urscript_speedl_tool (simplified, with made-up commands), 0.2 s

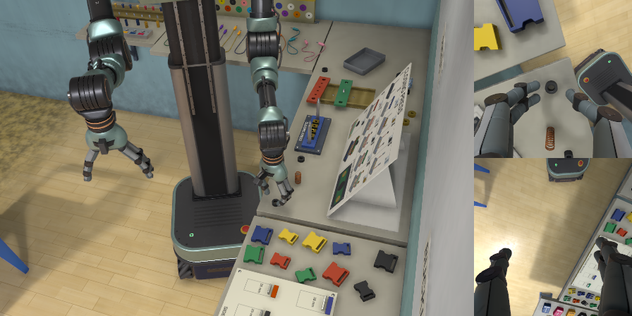R -343 780 814, 0 100 0, 100 0 7, 126, tips 0 -75 146, 12 74 147, -12 74 147. L 31 1063 976, 0 100 0, -74 0 68, 39, tips 0 29 146, 12 -28 147, -12 -28 147. Base. Camera 1102, -5 68 73, 100 8 0

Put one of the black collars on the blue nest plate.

right: speedl(in_tool([0.000, 0.000, 0.000, 0.00, 0.00, 0.00]), a=5)
right: rq_move(0)
right: set_thumb([0.000, 0.000, 0.000])
right: set_index([0.000, 0.000, 0.000])
right: set_middle([0.000, 0.000, 0.000])
left: speedl(in_tool([-0.002, 0.001, 0.056, 0.00, 0.00, 0.00]), a=5)
left: rq_move(193)
left: set_thumb([0.000, -0.010, 0.000])
left: set_index([0.000, 0.009, 0.000])
left: set_middle([0.000, 0.011, 0.000])
set_base([0.000, 0.000, 0.00])
